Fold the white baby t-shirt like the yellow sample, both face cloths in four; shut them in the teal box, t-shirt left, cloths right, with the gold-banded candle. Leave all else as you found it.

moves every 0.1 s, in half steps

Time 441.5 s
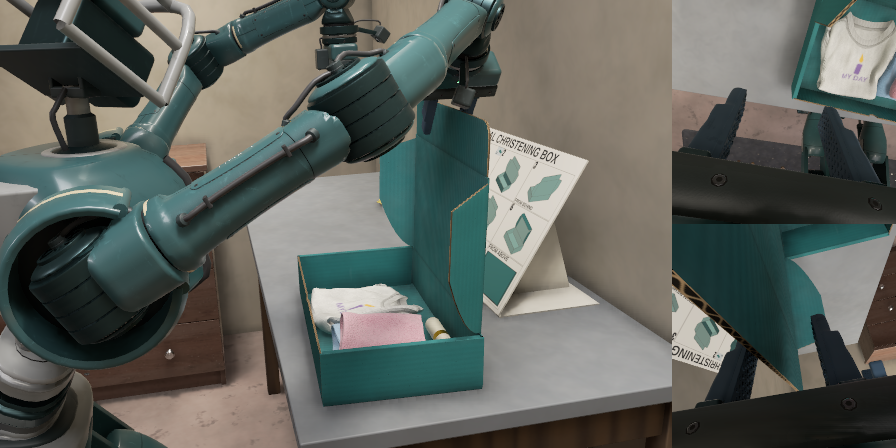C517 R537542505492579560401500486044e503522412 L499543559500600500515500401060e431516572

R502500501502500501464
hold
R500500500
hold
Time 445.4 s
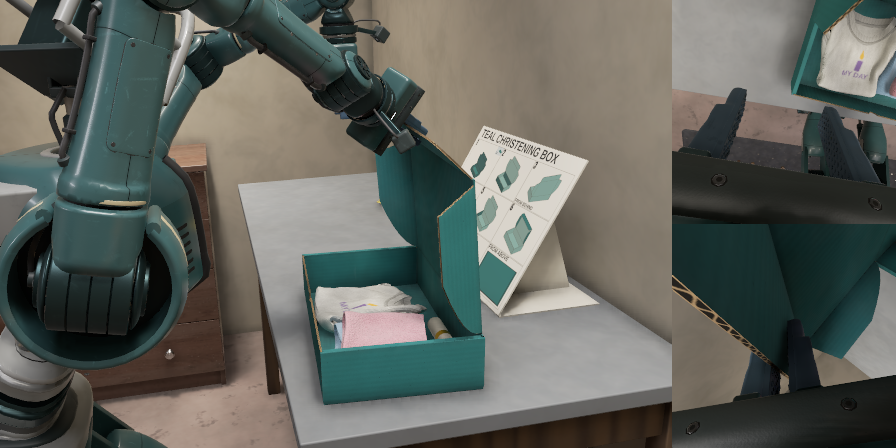C517 R528545504554546570442581492008e456486413 L499543559500600500515500401060e431516572

R500512503500502487500e488500519
R502514501501502483500e491502518
R500518500501502476500e482502532
R499518502502502471500e482504536
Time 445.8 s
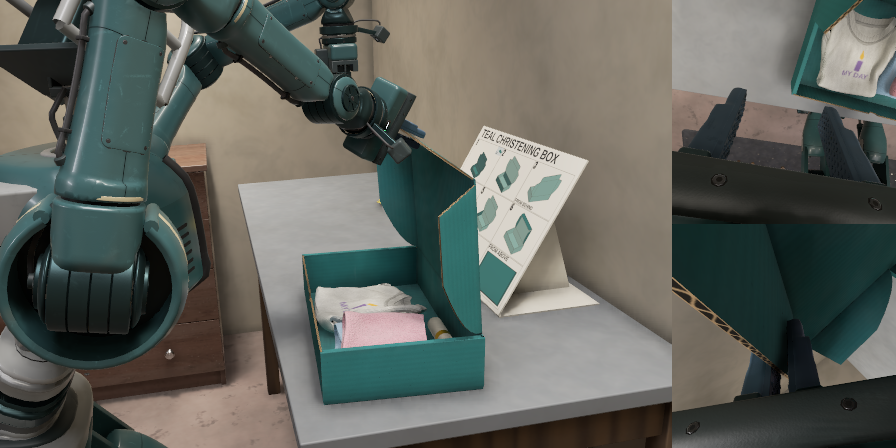C517 R527546504560536571454588494007e453486417 L499543559500600500515500401060e431516572

R499520502502500471500e487506536
R499520502502500471500e493510535
R499520502502500471500e500510533
R497518500502502471500e504512537
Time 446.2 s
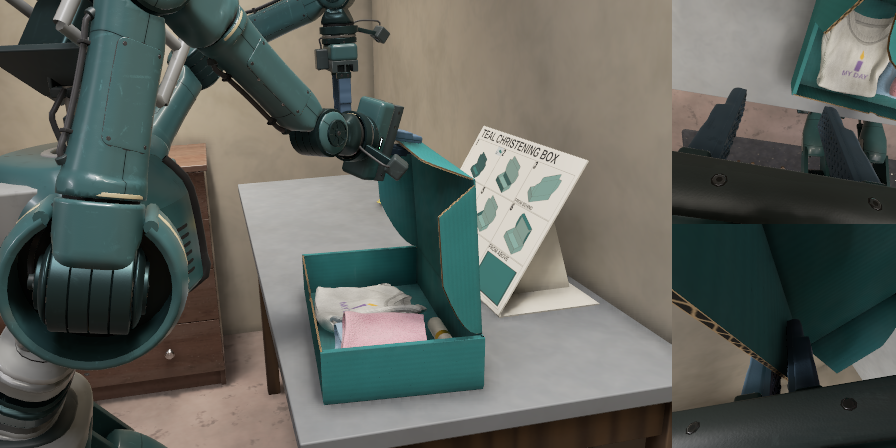C517 R527548504566521572473596497007e451487423 L499543559500600500515500401060e431516572

R499518502502502471500e509514537
R500520500502500471500e514516537
R502520501504500472500e525520533
R502518501503500474500e536520526
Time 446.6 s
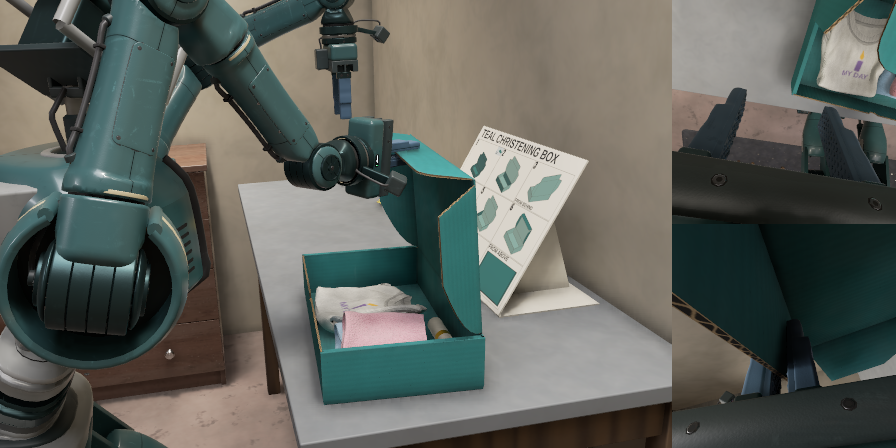C517 R526550504570505572493600499007e453490429 L499543559500600500515500401060e431516572

R500518503503500474500e542520518
R500516503502500481500e536518513
hold
hold
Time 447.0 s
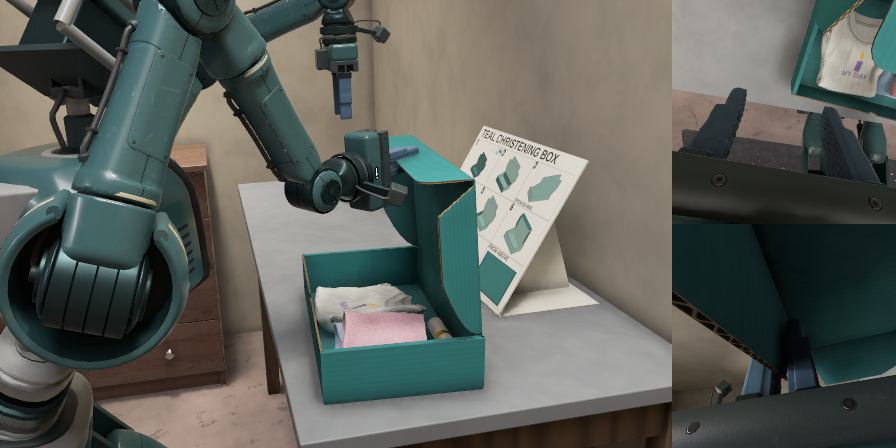C517 R526552504570497572504600500007e459493432 L499543559500600500515500401060e431516572

hold
hold
R503508502501500496500e516508505
R505514504502498491500e528514509
R503516505502498484500e539522512
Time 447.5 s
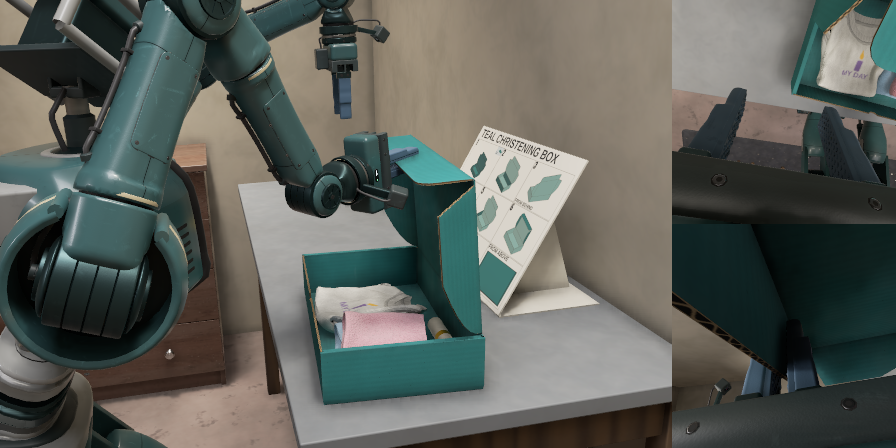C517 R526553504569494572508600501007e461494432 L499543559500600500515500401060e431516572

R502516504503500480500e546526513
R502518504504500475500e558532507
R502518504503500474500e569538503
R502518504503500474500e574544497
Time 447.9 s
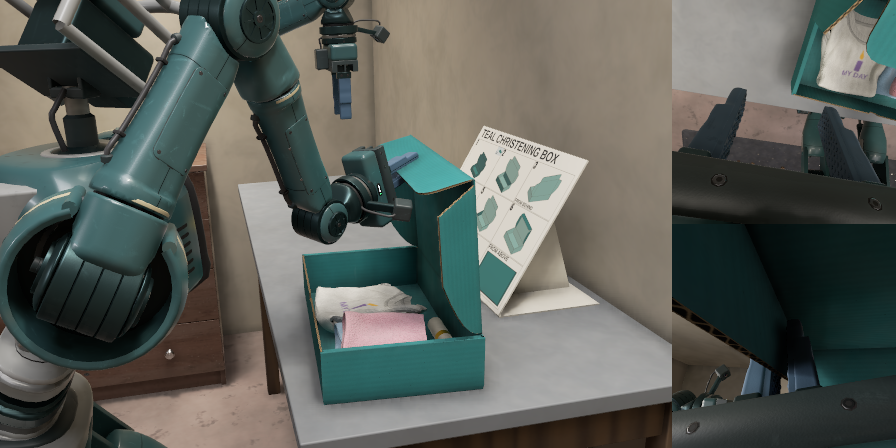C517 R526554504567479572525597504007e472499434 L499543559500600500515500401060e431516572

R502520504503500474500e573548494
R505520504503500474500e571554490
R505520504503500474500e567556489
R505520504501500476500e557552489
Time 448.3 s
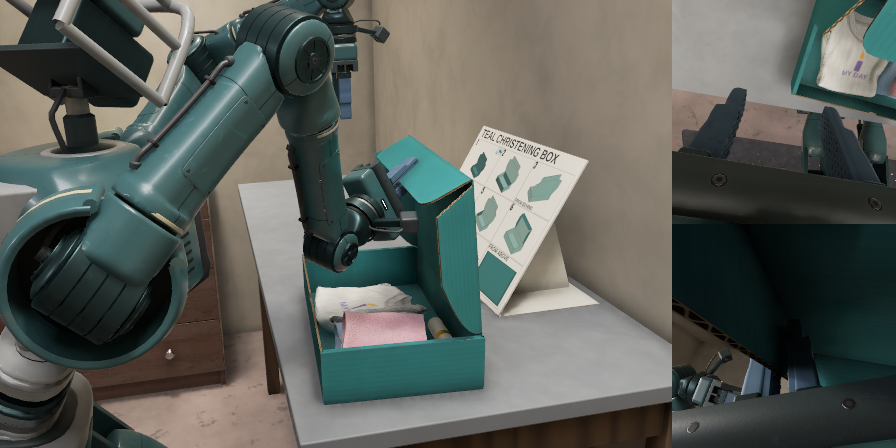C517 R527556504561464571544589507007e486509432 L499543559500600500515500401060e431516572

R503518502499500482500e545544492
R503516502499502492500e527526495
Re511514499
hold
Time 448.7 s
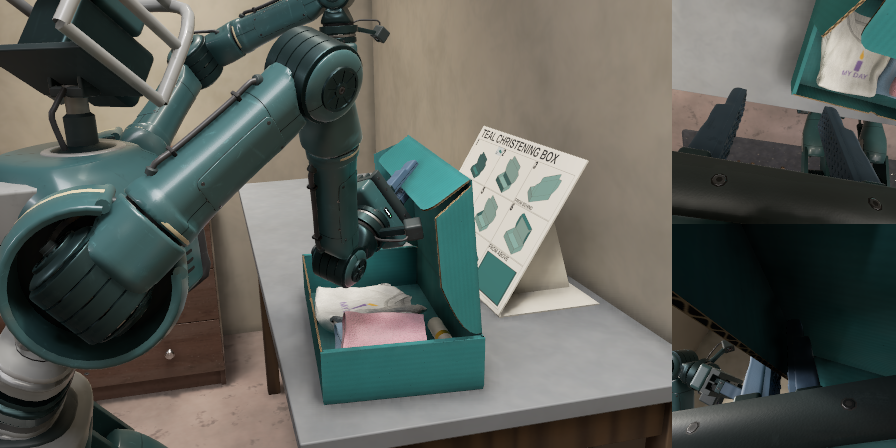C517 R527557504557457570553584508007e492514430 L499543559500600500515500401060e431516572

hold
R502514504496500512500e506500489
R502516504492500519500e510496475
R500512503492498527500e513492457
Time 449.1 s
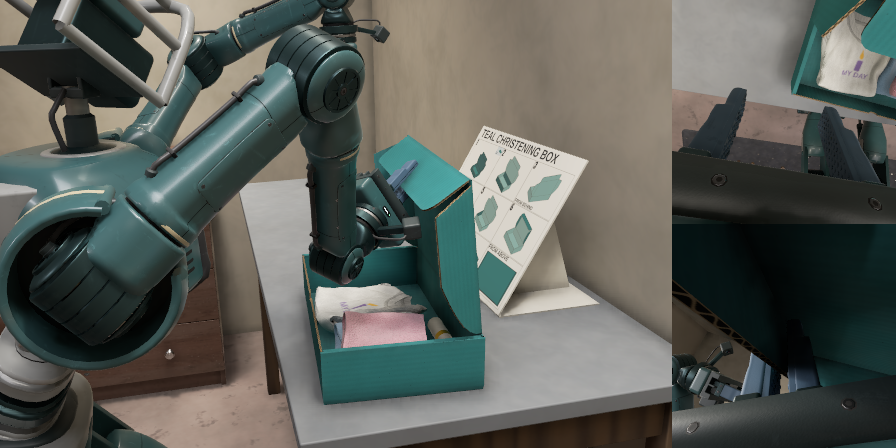C517 R527557504559460570549587507008e492514428 L499543559500600500515500401060e431516572

R499508504492498529500e516492447
R499504504492500532500e518496441
R498504503492500532500e516498444
R499504504493500528500e513500454
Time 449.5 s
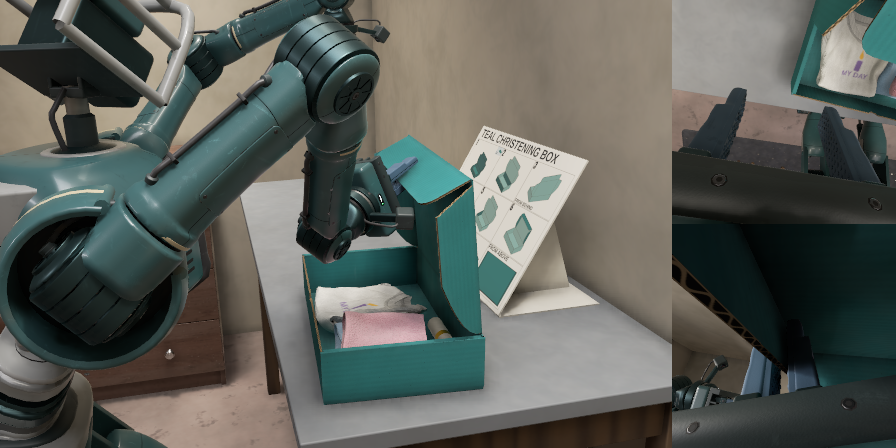C517 R526556504565475571532595504007e495512416 L499543559500600500515500401060e431516572

R500506503496498522500
hold
hold
hold
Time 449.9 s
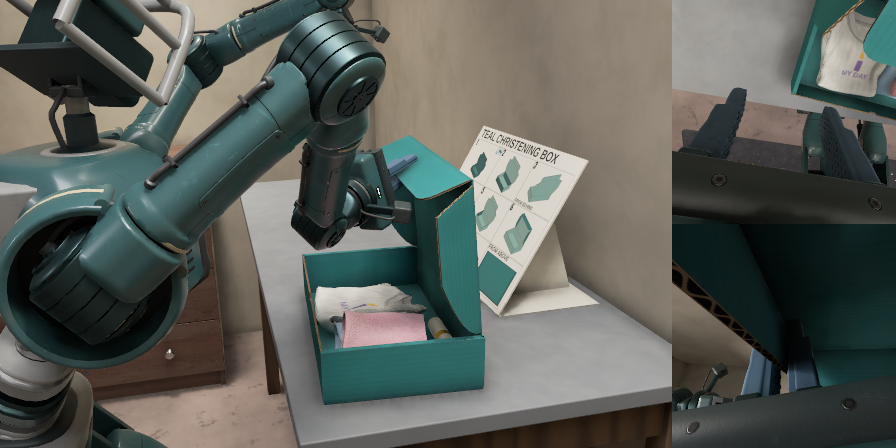C517 R526555504567481572524597503007e496512412 L499543559500600500515500401060e431516572

R500508503497500510500
R499504504496500518500
R499502504494500523500
R499500504495500526500
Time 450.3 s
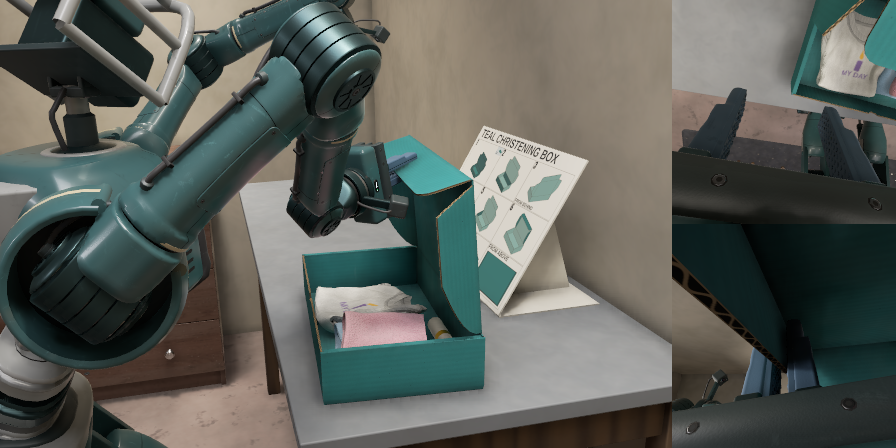C517 R526554504569487572516599502007e495510410 L499543559500600500515500401060e431516572

R500500503495500526500
R502500504497500523500
hold
R500506503498498509500
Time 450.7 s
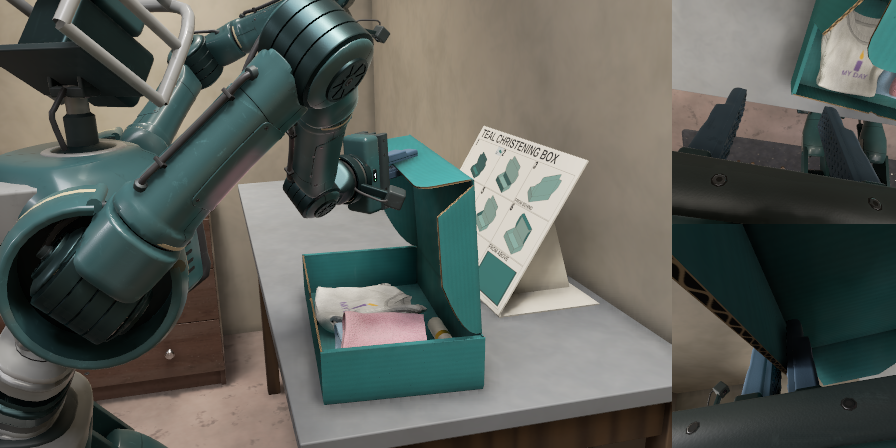C517 R526553504570498571503600500007e493507406 L499543559500600500515500401060e431516572

hold
hold
R502504504498500506540
R502500504497500510540
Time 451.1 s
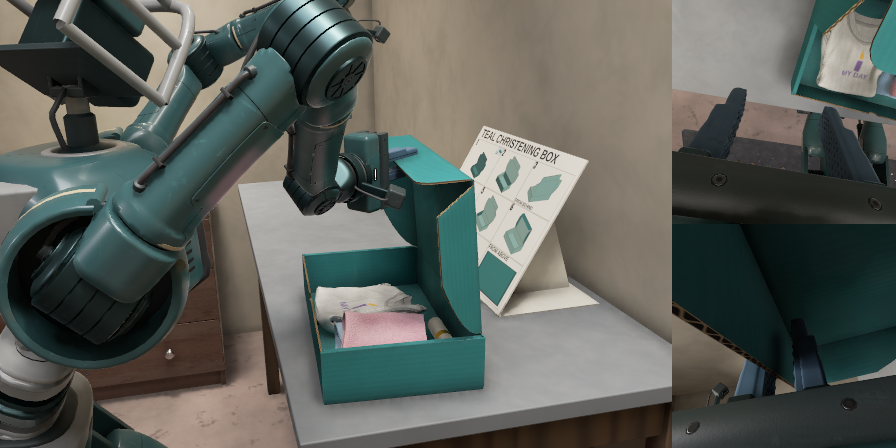C517 R525553504570500572500600499018e493507406 L499543559500600500515500401060e431516572

R502496504498500516540
R502492501498500519540
R502492501497500520540
R500494500498500519537
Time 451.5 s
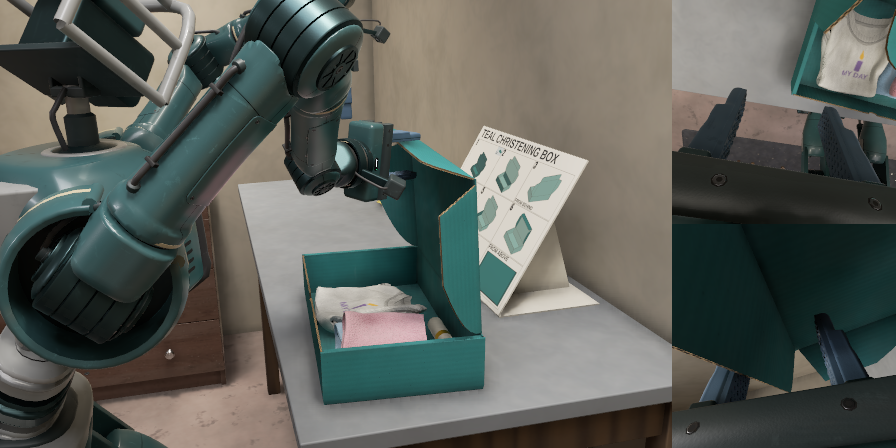C517 R526552504569510572489599498050e491504403 L499543559500600500515500401060e431516572

R495494496499500514500
R490494490500500510500
R484492482498498509500
R479488478497500510500
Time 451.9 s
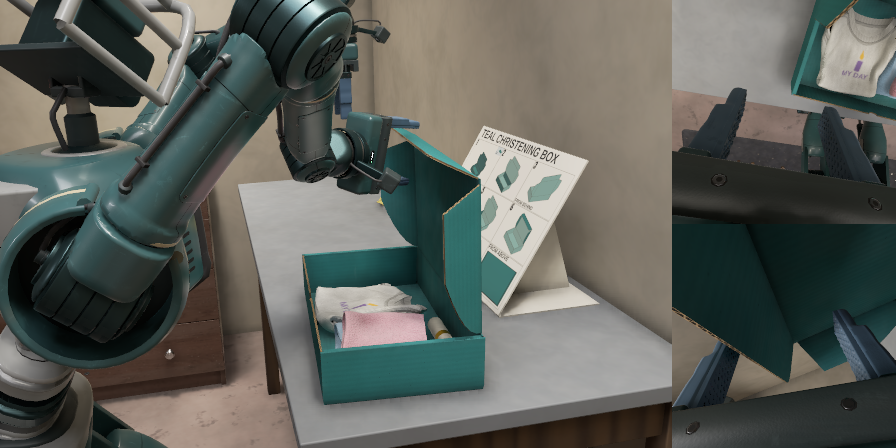C517 R523550502567517572479598496078e488502399 L499544559500600500515500401060e431516572

R476488476499500512500
R477486474499500512500
R480486474500500510500
R479484476498500509500
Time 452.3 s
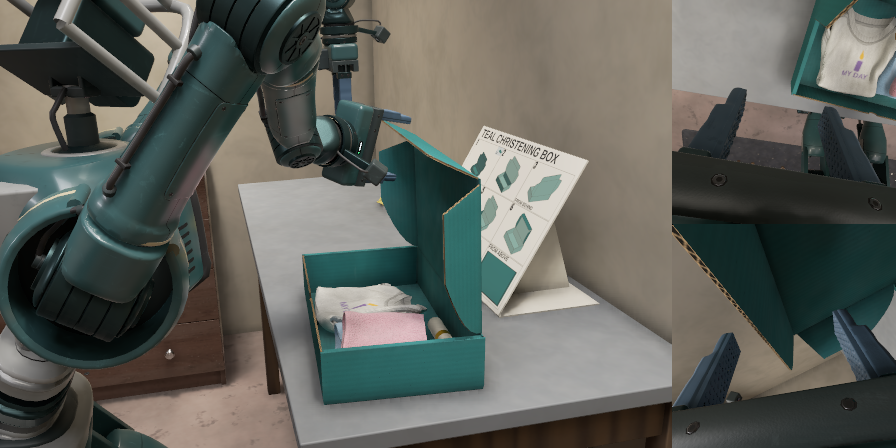C517 R519547496566523572472596496078e483498392 L499543559500600500515500401060e431516572

R477486477498500509500
R477486477498500509500
R483488479498500509500
R488490486499500507500
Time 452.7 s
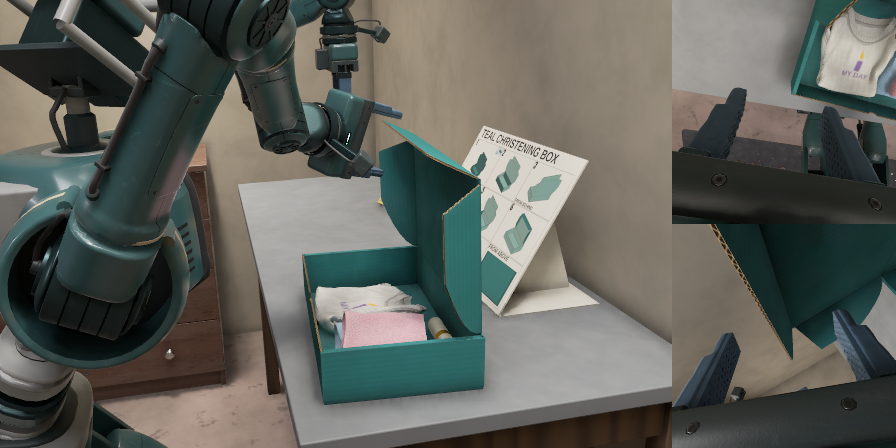C517 R515545492564528571466594494078e477495386 L499543559500600500515500401060e431516572

hold
R498498499
R500500500
hold
L500500500500500500518
R501492511503494500500 L504498501497498500500
